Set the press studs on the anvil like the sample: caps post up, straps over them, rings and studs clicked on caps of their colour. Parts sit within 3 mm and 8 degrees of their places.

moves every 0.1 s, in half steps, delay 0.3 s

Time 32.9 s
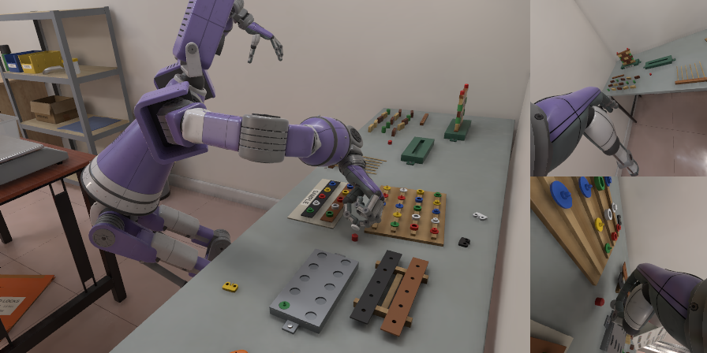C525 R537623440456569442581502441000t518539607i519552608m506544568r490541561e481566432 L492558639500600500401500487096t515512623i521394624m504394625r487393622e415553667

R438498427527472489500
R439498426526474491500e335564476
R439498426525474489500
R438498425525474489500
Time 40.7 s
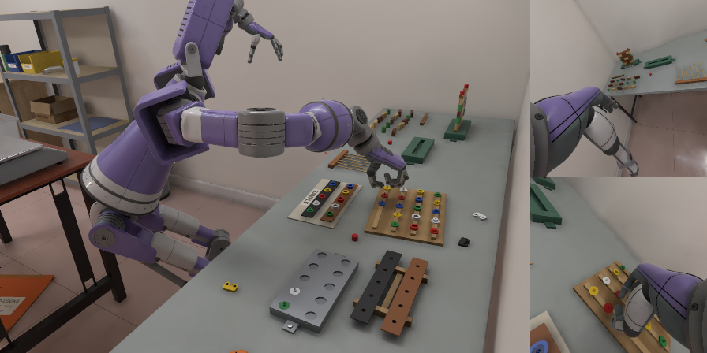C525 R570625486500600500599500488006t517532607i518562608m506544574r490540566e489563439 L492558639500600500401500487096t515512623i521394624m504394625r487393622e415553666

R500518503
R502514501
R499508502
R500504500
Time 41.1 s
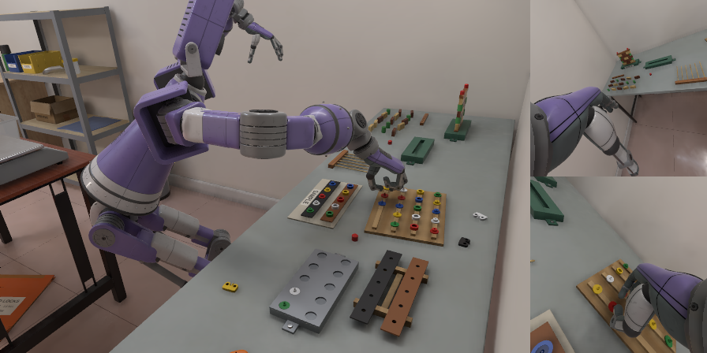C525 R570628487500600500599500488006t517532607i518562608m506544574r490540566e490564440 L492558639500600500401500487096t515512623i521394624m504394625r487393622e415553666

R500502500
hold
Rt501502500i501497500
Rt501505500i501494500
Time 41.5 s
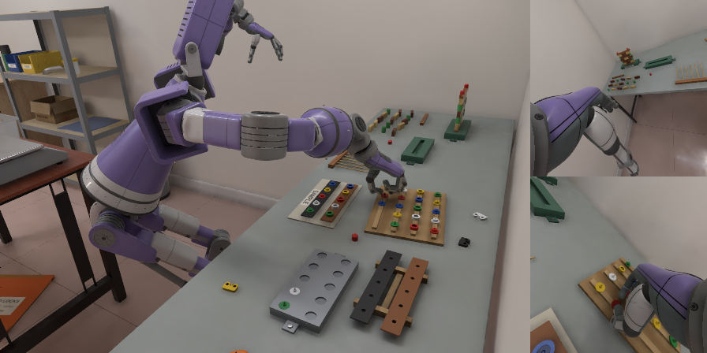C525 R570630487500600500599500488006t517532607i518562608m506544574r490540566e491565440 L492558639500600500401500487096t515512623i521394624m504394625r487393622e415553666

hold
Rt500503500i500494500
Ri501494500
hold
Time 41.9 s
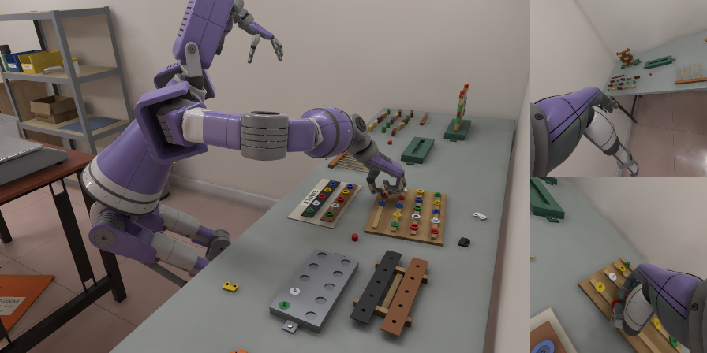C525 R570631487500600500599500488000t518536607i519557608m506544574r490540566e491565440 L492558639500600500401500487096t515512623i521394624m504394625r487393622e415553666

Rt500502500
Rt500503500i500498499
Rt500504500
Rt500501498i500497498m500500499
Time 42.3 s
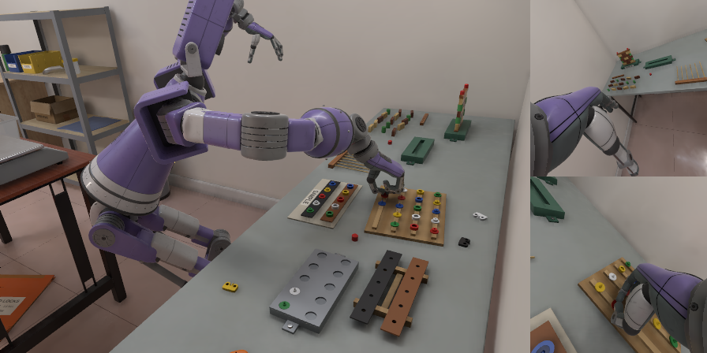C525 R570630487500600500599500488000t518537607i520552608m506544574r490540566e491565440 L492558639500600500401500487096t515512623i521394624m504394625r487393622e415553666

Rm500500497r500500498
Rr500500497
Rm500500497
Rm500500497r500500497
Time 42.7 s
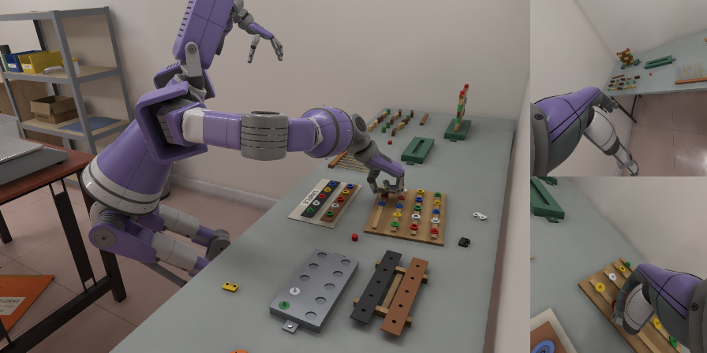C525 R570630487500600500599500488000t517538606i519551608m506544573r490540565e491565440 L492558639500600500401500487096t515512623i521394624m504394625r487393622e415553666

hold
hold
R500492500
R497480497
R490466487
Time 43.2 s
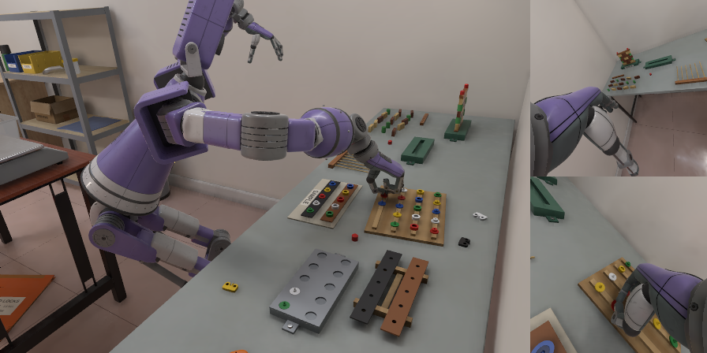C525 R570630487500600500599500488000t517537606i519551608m507544569r490540561e491565440 L492558639500600500401500487096t515512623i521394624m504394625r487393622e415553666

R479462472
R463470451497500500500
R449482434496500502500
R437492419493500502500
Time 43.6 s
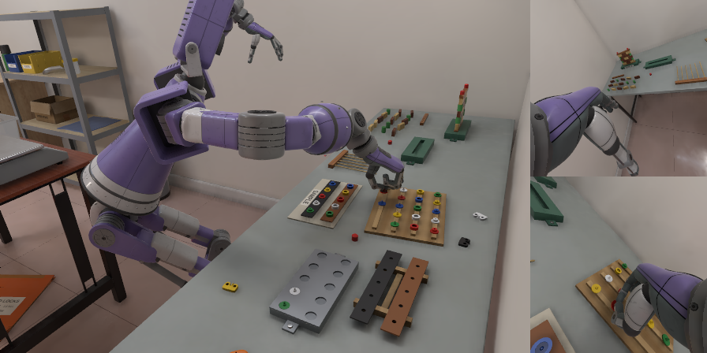C525 R568626486500600500599500488000t517537606i519551608m507544569r490540561e489564439 L492558639500600500401500487096t515512623i521394624m504394625r487393622e415553666

R437496416492500501500
R436500415490500502500
R434500416489500504500
R434500414487500503500
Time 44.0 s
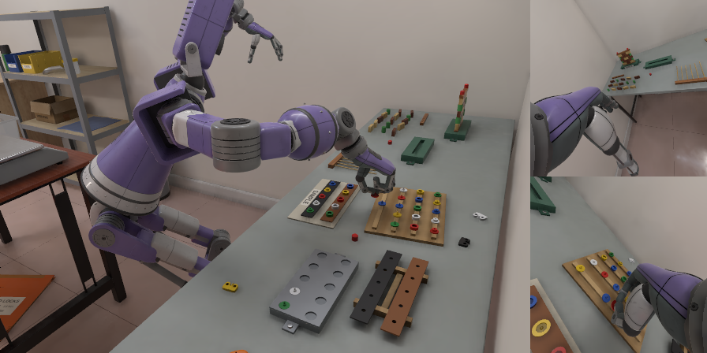C525 R556622469500600496599499488000t517537606i519551608m507544569r490540561e473566427 L492558639500600500401500487096t515512623i521394624m504394625r487393622e415553666

R436500415487500503500
R436500415487500503500
R436500418487500503500e412534487
R434500416487500503500e414540493
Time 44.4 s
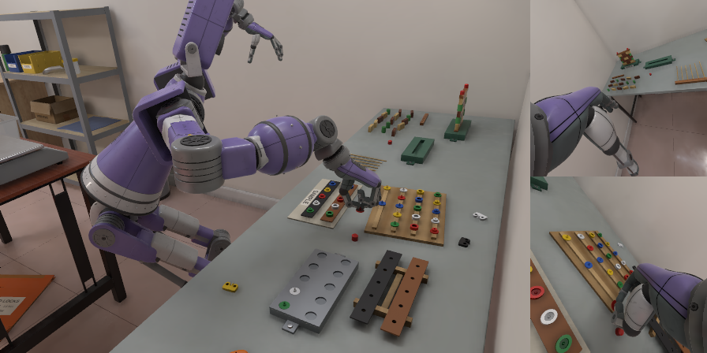C525 R542622451499599488599500488000t517537606i519551608m507544569r490540561e455572419 L492558639500600500401500487096t515512623i521394624m504394625r487393622e415553666

R434500414487500503500e409542497
R436500415487500503500e417532503
R434502416487500503500e420530509
R439502420490500502500e427528512
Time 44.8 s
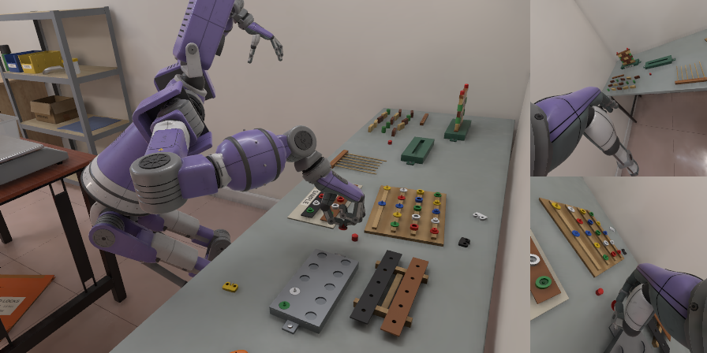C525 R529622434498598479599500488000t517537606i519551608m507544569r490540561e436579417 L492558639500600500401500487096t515512623i521394624m504394625r487393622e415553666

R444502427492500501500
R452504436492502501500
R457508446
R466510456497500500500
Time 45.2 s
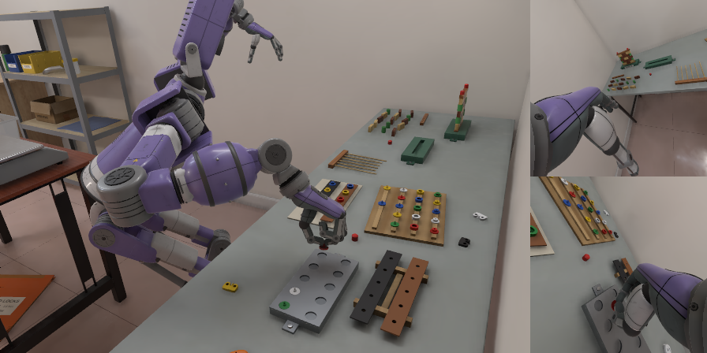C525 R516622417497596472599500488000t517537606i519551608m507544569r490540561e421585420 L492558639500600500401500487096t515512623i521394624m504394625r487393622e415553666

R473512464499500502500e471510510
R482508475e484510507
R489506483
hold
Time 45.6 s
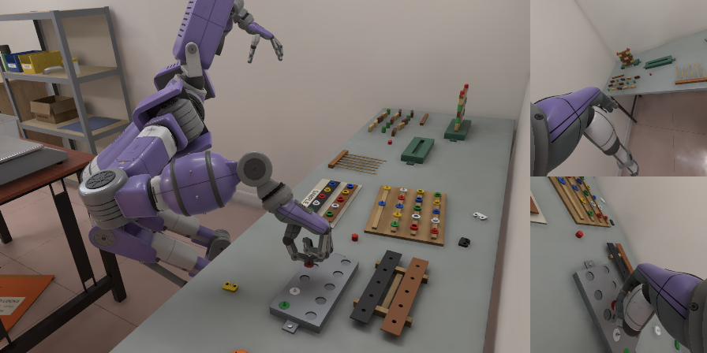C525 R509624408496595470599500488000t517537606i519551608m507544569r490540561e412587422 L492558639500600500401500487096t515512623i521394624m504394625r487393622e415553666

hold
hold
R500500500
hold
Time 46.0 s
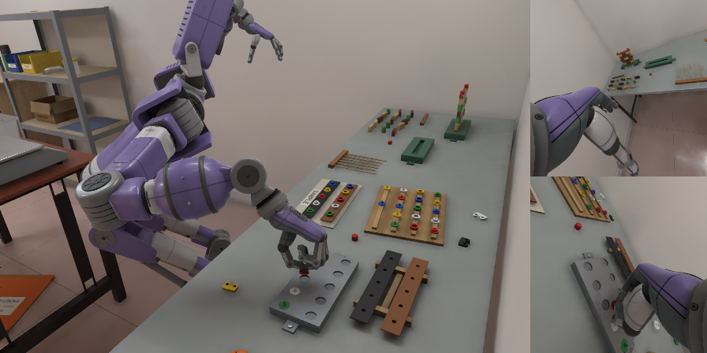C525 R507625405496595469599500488000t517537606i519551608m507544569r490540561e411588423 L492558639500600500401500487096t515512623i521394624m504394625r487393622e415553667

hold
R500506503
R501512506
R501518506
R501518506
R501516506
R502512504
